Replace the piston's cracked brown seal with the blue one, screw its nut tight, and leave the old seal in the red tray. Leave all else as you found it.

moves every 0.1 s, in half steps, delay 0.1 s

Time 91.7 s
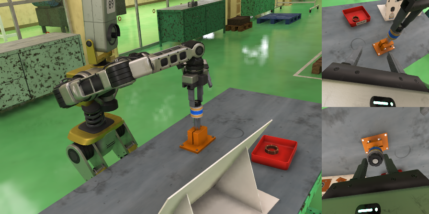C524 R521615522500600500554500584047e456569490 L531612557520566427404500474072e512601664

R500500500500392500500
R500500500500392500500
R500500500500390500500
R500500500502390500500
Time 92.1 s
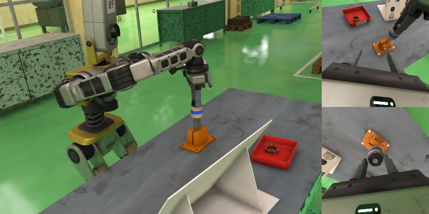C524 R521615522500600500464500593047e457572490 L531612557520566427404500474072e512601664

R500500500502390500500
R500500500500390500500
R500500502500390500500
R500500502500390500500
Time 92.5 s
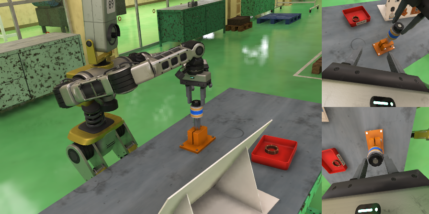C524 R520615522500600500407500536047e458574489 L531612556520566427404500474072e512601664

R500502500500390500500
R500500500500390500500
R500500500500390500500
R500500500500390500500
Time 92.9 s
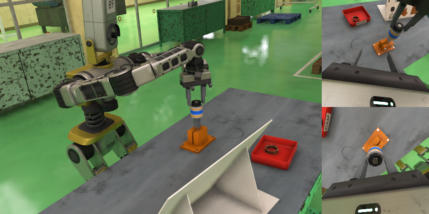C524 R521615522500600500407500464047e458575489 L531612556520566427404500474072e512601664

R500500500500390500500
R500500500500416500500
R500500500500460500500
R500500500
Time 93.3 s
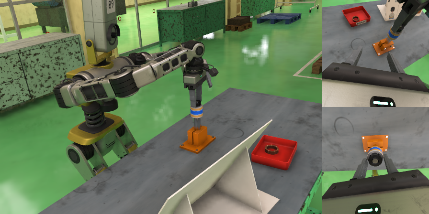C524 R521615522500600500457500410047e458577489 L531612557520566427404500474072e512601664

hold
R500500500500500500460
R500500500500500500460
R500500500500500500460
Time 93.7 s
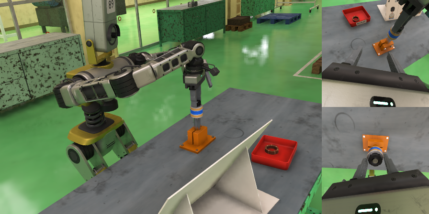C524 R521615522500600500461500408037e458577489 L531612557520566427404500474072e512601664

R500500500500502500490
R500500500500526500490
R500500500500570500490
R500500500500600500500e496488500
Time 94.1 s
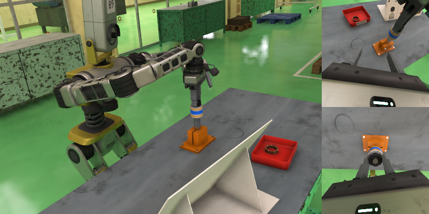C524 R521615522500600500448500415037e458576489 L531612557520566427404500474072e512601664

R500500500500608500500
R500500500500610500500
R500500500500610500500
R500500500500610500500
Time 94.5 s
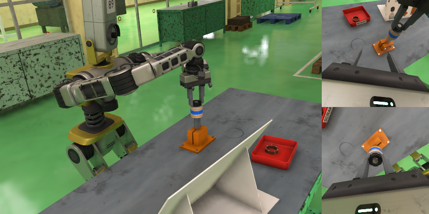C524 R521615522500600500405500470037e458575489 L531612557520566427404500474072e512601664

R500500500500610500500
R500500500500610500500
R500500500500610500500
R500500500500610500500
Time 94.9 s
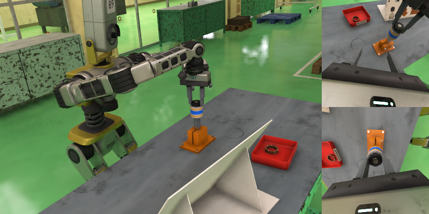C524 R521616522500600500420500559037e457573489 L531612557520566427404500474072e512601664

R500500500500610500500
R500500500500610500500
R500500500500610500500
R500500500500610500500
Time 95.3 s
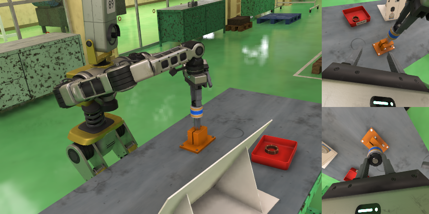C524 R521616522500600500480500598037e457572490 L531612557520566427404500474072e512601664

R500500500500610500500
R500500500500610500500
R500500500500610500500e496482504
R500500500500610500500
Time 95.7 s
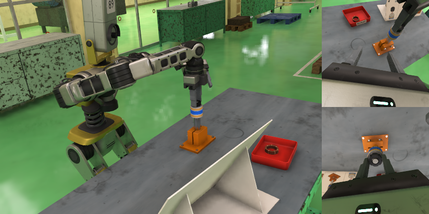C524 R521616522500600500567500574037e456568490 L531612556520566427404500474072e512601664

R500500500500610500500
R500500500500610500500
R500500500500610500500
R500500500500610500500
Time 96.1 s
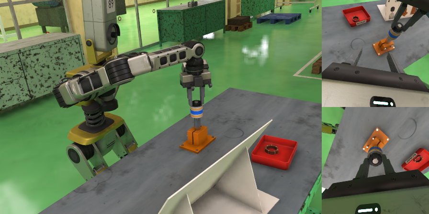C524 R521616522500600500600500500037e455565491 L530612557520566427404500474072e512601664

R500500500500610500500
R500500500500586500500
R500500500500540500500
R500500500500510500500
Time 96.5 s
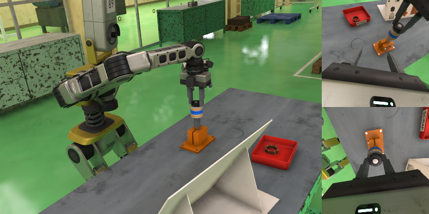C524 R521616522500600500577500436037e455564492 L531612557520566427404500474072e512601664

hold
hold
R500500500500500500510
hold
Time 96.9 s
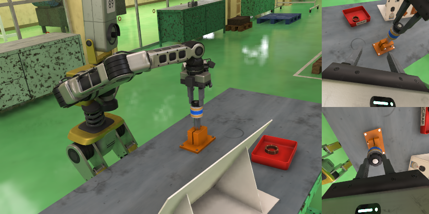C524 R521616522500600500576500435037e455564492 L531612557520566427404500474072e512601664

hold
hold
R500500500500474500500
R500500500500432500500
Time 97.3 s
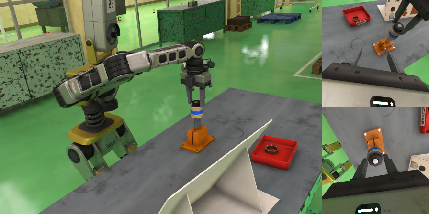C524 R521616522500600500578500437047e455564492 L531612557520566427404500474072e512601664

R500500500500402500500
R500500500500394500500
R500500500500392500500
R500500500500392500500
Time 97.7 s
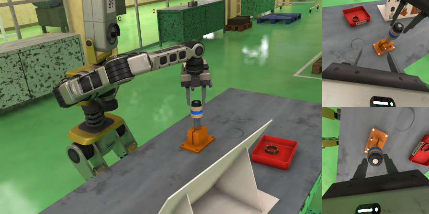C524 R521616522500600500599500514047e456567491 L531612557520566427404500474072e512601664

R500500498500392500500
R500500500500392500500
R500500500500392500500
R500500500500392500500
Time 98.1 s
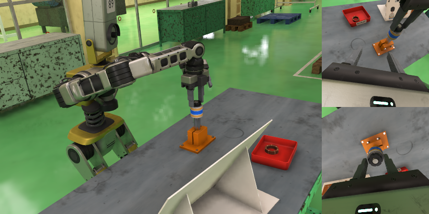C524 R521616522500600500565500576047e456569490 L531612556520566427404500474072e512601664

R500502500500392500500
R500500500500392500500
R500500500500392500500
R500500500500394500500
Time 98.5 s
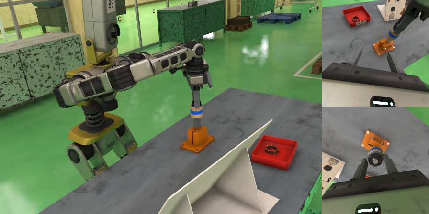C524 R521616522500600500478500598047e457572490 L531612557520566427404500474072e512601664

R500500500500394500500
R500500500500392500500
R500500500500392500500
R500500500502392500500
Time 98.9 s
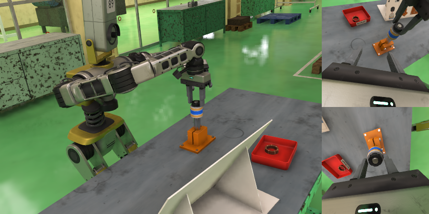C524 R521616522500600500420500560047e457573489 L531612557520566427404500474072e512601664

R500500500502392500500
R500500500500392500500
R500500500500392500500
R500500500500392500500
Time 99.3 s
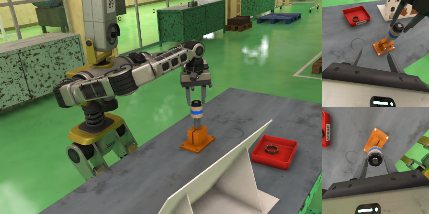C524 R521616522500600500402500482047e458575489 L531612557520566427404500474072e512601664

R500502500500392500500
R500500500500392500500
R500500500500416500500
R500500500500460500500
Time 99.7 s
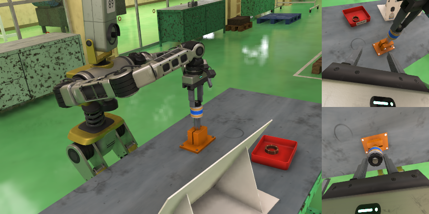C524 R521616522500600500449500414047e458577489 L531612557520566427404500474072e512601664

hold
hold
R500500500500502500460
R500500500500500500460
